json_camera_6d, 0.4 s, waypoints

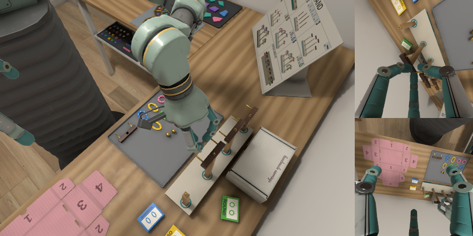R -282 -7 312, 3 51 86, 87 -44 23, 142, tips 0 -82 147, 71 41 147, -71 41 147. L 53 53 491, 34 70 63, -70 -26 66, 13, tips 0 17 144, 12 -7 143, -11 -6 143. Base. Camera 690, -3 -52 -86
{"right": {"position": [-0.282, -0.007, 0.312], "rotation": [-0.499, -0.735, 0.460, 0.866, -0.442, 0.234], "gripper": 0.142, "thumb": [0.000, -0.082, 0.147], "index": [0.071, 0.041, 0.147], "middle": [-0.071, 0.041, 0.147]}, "left": {"position": [0.053, 0.053, 0.491], "rotation": [-0.629, 0.665, -0.402, -0.701, -0.261, 0.664], "gripper": 0.013, "thumb": [0.000, 0.017, 0.144], "index": [0.012, -0.007, 0.143], "middle": [-0.011, -0.006, 0.143]}, "base": [0.000, 0.000, 0.000]}

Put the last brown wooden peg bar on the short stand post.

{"right": {"position": [-0.281, -0.007, 0.312], "rotation": [-0.498, -0.734, 0.461, 0.866, -0.442, 0.233], "gripper": 0.142, "thumb": [0.000, -0.082, 0.147], "index": [0.071, 0.041, 0.147], "middle": [-0.071, 0.041, 0.147]}, "left": {"position": [-0.077, 0.033, 0.601], "rotation": [-0.643, 0.648, -0.408, -0.755, -0.450, 0.476], "gripper": 0.032, "thumb": [0.000, 0.024, 0.147], "index": [0.020, -0.012, 0.147], "middle": [-0.021, -0.012, 0.147]}, "base": [0.000, 0.000, 0.000]}
